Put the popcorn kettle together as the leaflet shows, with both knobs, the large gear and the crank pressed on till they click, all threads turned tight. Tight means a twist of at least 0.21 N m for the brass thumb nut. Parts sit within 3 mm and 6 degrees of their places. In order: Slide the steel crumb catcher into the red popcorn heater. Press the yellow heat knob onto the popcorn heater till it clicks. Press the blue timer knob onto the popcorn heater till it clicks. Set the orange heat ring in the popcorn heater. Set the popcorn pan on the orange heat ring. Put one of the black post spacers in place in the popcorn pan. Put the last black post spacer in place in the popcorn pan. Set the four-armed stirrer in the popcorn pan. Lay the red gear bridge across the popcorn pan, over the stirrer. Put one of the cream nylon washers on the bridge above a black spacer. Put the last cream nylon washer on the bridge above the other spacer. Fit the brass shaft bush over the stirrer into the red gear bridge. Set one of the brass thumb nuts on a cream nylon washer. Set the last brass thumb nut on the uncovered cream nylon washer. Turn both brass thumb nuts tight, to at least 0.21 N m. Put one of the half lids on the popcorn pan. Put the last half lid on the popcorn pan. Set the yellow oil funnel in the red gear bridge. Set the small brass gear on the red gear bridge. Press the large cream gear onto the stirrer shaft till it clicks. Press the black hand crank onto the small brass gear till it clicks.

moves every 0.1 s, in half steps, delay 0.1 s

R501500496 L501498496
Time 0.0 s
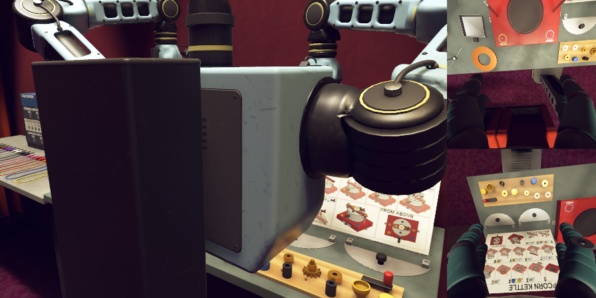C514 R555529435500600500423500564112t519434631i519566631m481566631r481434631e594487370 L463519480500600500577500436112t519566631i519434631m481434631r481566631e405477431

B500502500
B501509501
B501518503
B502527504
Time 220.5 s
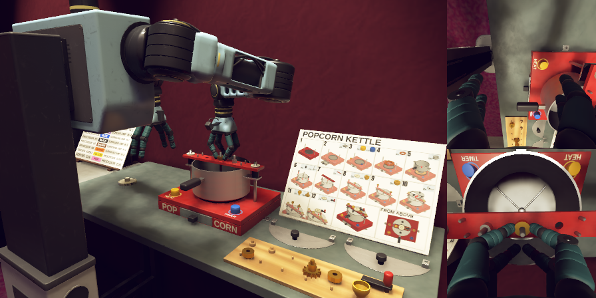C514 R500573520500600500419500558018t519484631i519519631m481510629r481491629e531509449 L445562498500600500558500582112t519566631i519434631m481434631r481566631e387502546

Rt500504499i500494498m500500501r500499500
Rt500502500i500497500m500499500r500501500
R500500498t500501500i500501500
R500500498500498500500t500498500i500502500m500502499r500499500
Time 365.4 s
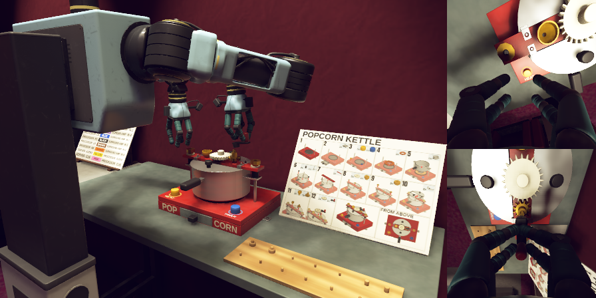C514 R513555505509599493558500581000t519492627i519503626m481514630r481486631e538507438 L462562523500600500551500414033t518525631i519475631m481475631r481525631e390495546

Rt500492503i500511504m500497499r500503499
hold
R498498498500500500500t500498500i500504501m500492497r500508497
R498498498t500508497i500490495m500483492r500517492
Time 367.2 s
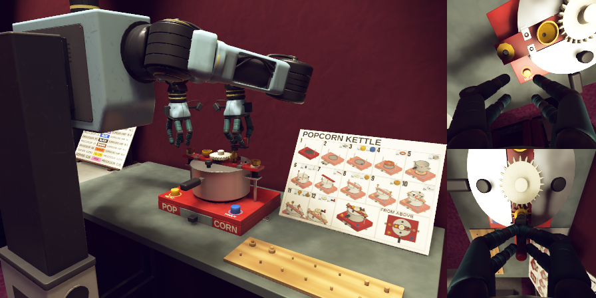C514 R513559505507600493558501581000t519491627i519503626m481514630r481486630e537508438 L462562523500600500551500414033t518525631i519475631m481475631r481525631e390495546

hold
Rt500499500i500501500m500491496r500509496
Rt500509496i500488494m500481491r500519491
Rt500514494i500481490m500475488r500525488
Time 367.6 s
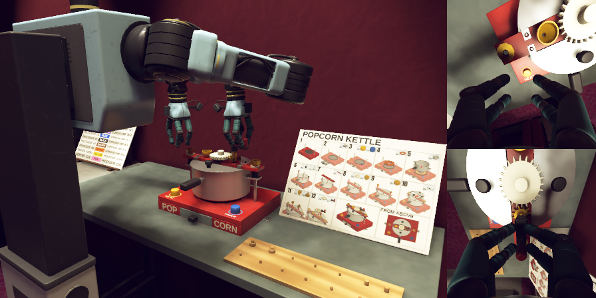C514 R513559505507600493558501581008t519486629i519510628m481514630r481485630e537508438 L462562522500600500551500414033t518525631i519475631m481475631r481525631e390495546

Ri500485492m500476488r500524488
R499498496t500506498i500491496m500477489r500523489
Rt500499501i500500501m500487495r500513495
Rt500492503i500510504m500497499r500503499
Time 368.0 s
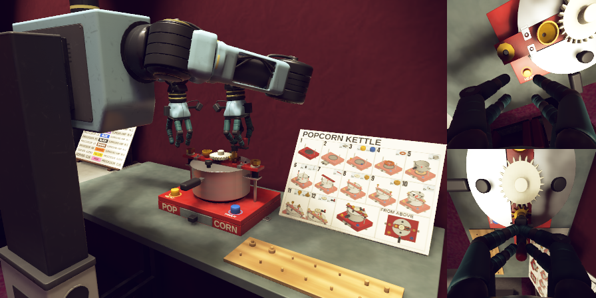C514 R513559505507600493558501581000t519492627i519503625m481514630r481486630e538508438 L462562523500600500551500414033t518525631i519475631m481475631r481525631e390495546

Ri500510504
Rt500495502i500507503m500496499r500504499
Rt500505498i500494497m500485494r500514494
Rt500513495i500482491m500477489r500523489
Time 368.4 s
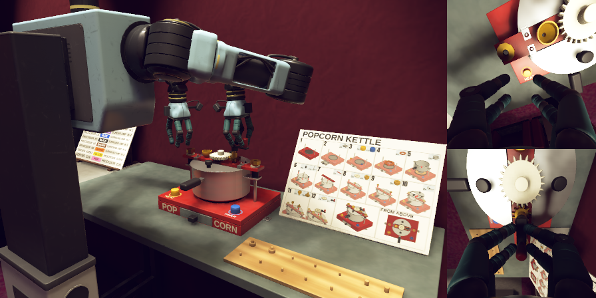C514 R513559505507600493559501581011t519485630i519511629m481515631r481485631e538508438 L462562523500600500551500414033t518525631i519475631m481475631r481525631e390495546

Rt500513494i500482490m500476488r500524488
Rt500508496i500488494
Rt500501499i500498499m500485493r500515493
Rt500494502i500508503m500494498r500505498
Rt500492503i500510504m500497499r500503499
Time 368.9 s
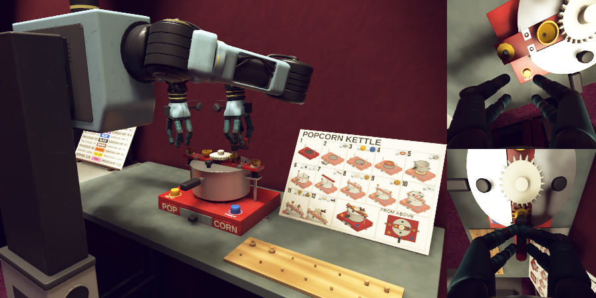C514 R513559505508600493559501581000t519490628i519504626m481514631r481486630e538508438 L462562523500600500551500414033t518525631i519475631m481475631r481525631e390495546

R500490498
R500480498t500502500i500499500m500490496r500511497
R500478498t500510496i500486494m500480491r500520492
Rt500514494i500481490m500475488r500524488
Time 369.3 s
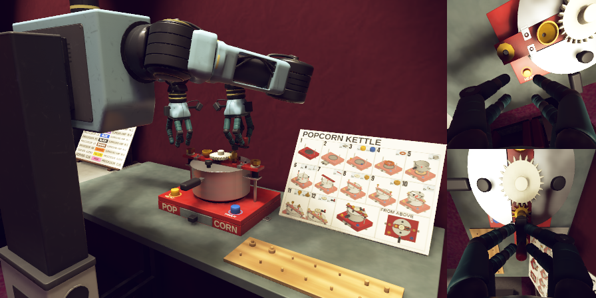C514 R513556505508599494558501581000t519491628i519504626m481514631r481486630e538508438 L462562522500600500551500414033t518525631i519475631m481475631r481525631e390495546

Ri500485492m500476488
Rt500505497i500492495m500478489r500521489
Rt500499501i500501501m500487495r500512495
Rt500492503i500511504m500497499r500502499
hold
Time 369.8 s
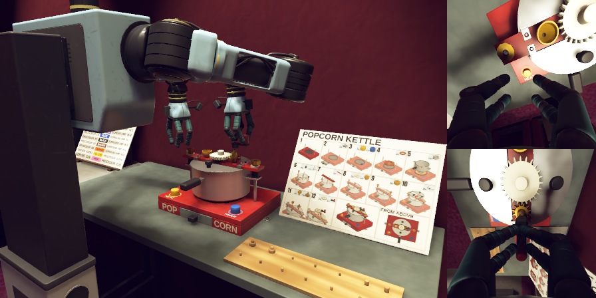C514 R513556505508600493559501581000t519489628i519505627m481514631r481485631e538507438 L462562523500600500551500414033t518525631i519475631m481475631r481525631e390495546

Rt500495502i500507503m500496499r500504499
Rt500505498i500493497m500486494r500515494
Rt500513494i500482491m500477488r500523489
Rt500513494i500481490m500476487r500524488
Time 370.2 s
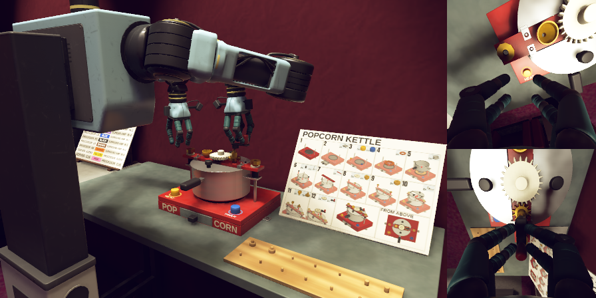C514 R513556505508600493558501581005t519488629i519508628m481514631r481486630e538507438 L462562522500600500551500414033t518525631i519475631m481475631r481525631e390495546

R494500499i500487493
R494500501502502502500t500501500i500498499m500485493r500515493
R494500501t500494502i500508503m500495498r500506498
R496502501t500492503i500510504m500498499r500503499
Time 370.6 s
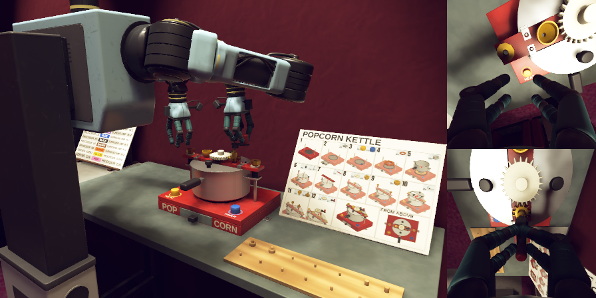C514 R513556505507600494559501581000t519491627i519504626m481513630r481486630e538508438 L462562522500600500551500414033t518525631i519475631m481475631r481525631e390495546

R496506499500500500500t500494502m500497499
R498510500t500503499i500497499m500488495r500512495
R498512498t500511495i500485492m500478490r500521490
R498512498t500513494i500481490m500476488r500524488
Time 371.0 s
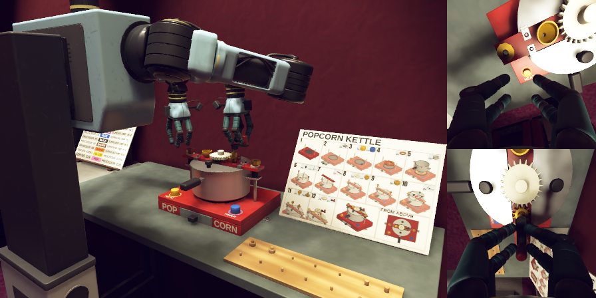C514 R513557505507600494559501581006t519487629i519509628m481514630r481486630e537508438 L462562522500600500551500414033t518525631i519475631m481475631r481525631e390495546

Rt500509496i500486493
R498504498t500504499i500494497m500480491r500520491
Rt500497502i500503502m500490496r500510496
Rt500492503i500511504m500497499r500503499
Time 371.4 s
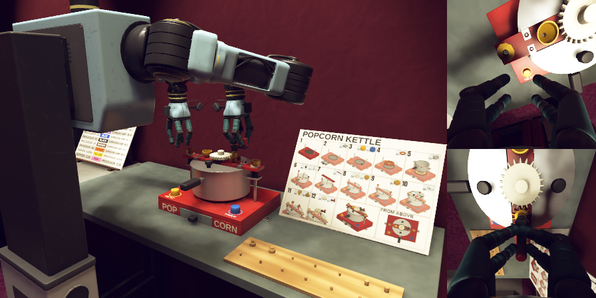C514 R513559505507600494559501581000t519491627i519503625m481513630r481486630e537509438 L462562522500600500551500414033t518525631i519475631m481475631r481525631e390495546

Ri500510504
Rt500498501i500504502m500493498r500507498
Rt500508497i500490496m500483493r500517493
Rt500514494i500481490m500476488r500524488
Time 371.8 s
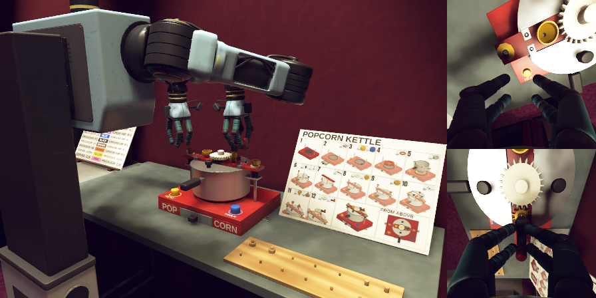C514 R513559505507600494559501581006t519487629i519509628m481514630r481486630e537509438 L462562522500600500551500414033t518525631i519475631m481475631r481525631e390495546

Ri500483491r500524488
Rt500506497i500489494
R498496498t500500501i500498499m500485493r500515493
R498486498t500494502i500508503m500495498r500505498
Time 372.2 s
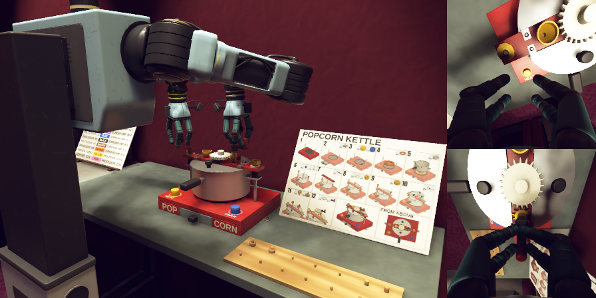C514 R513559505507600494559501581000t519491628i519504626m481513630r481486630e537509438 L462562522500600500551500414033t518525631i519475631m481475631r481525631e390495546

R498480498t500492503i500510504m500497499r500502499
R498480498t500494502i500508503m500496499r500504499
Rt500504499i500495498m500486495r500514495
Rt500512495i500483491m500477489r500523489
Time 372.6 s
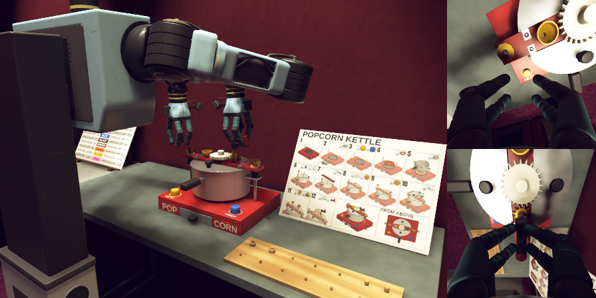C514 R513556505507600494559501581005t519488629i519508628m481514630r481486630e538508438 L462562522500600500551500414033t518525631i519475631m481475631r481525631e390495546

Rt500513494i500482491m500476488r500524488
Rt500508496
Rt500503499i500496498m500483492r500518492
Rt500496502i500505503m500492497r500508497
Rt500492503i500511504m500498499r500502499
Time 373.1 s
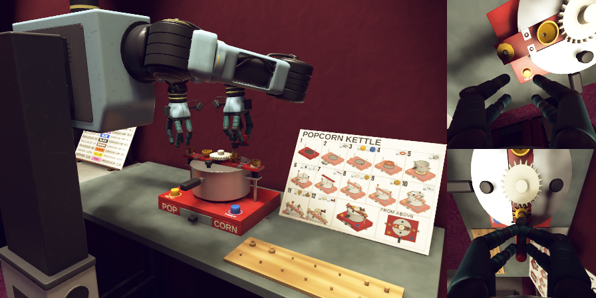C514 R513556505507600494559501581000t519491627i519503625m481513630r481486630e538508438 L462562522500600500551500414033t518525631i519475631m481475631r481525631e390495546

hold
Rt500501499i500498499m500488495r500512495
R498500500t500511495i500485493m500479490r500521490
R498500502t500513494i500481490m500476488r500524488
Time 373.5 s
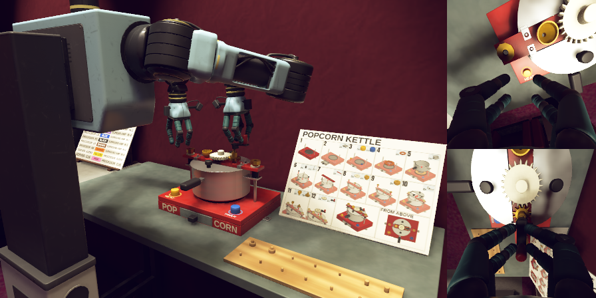C514 R513556505507600494559501581007t519487629i519509628m481513630r481486630e538508438 L462562522500600500551500414033t518525631i519475631m481475631r481525631e390495546

R499500504498498498500t500509496i500486493
R500502502t500501500i500497499m500485493r500515493
R500504502t500495502i500507503m500495498r500506498
R498508500500500500500t500492503i500510504m500498499r500502499
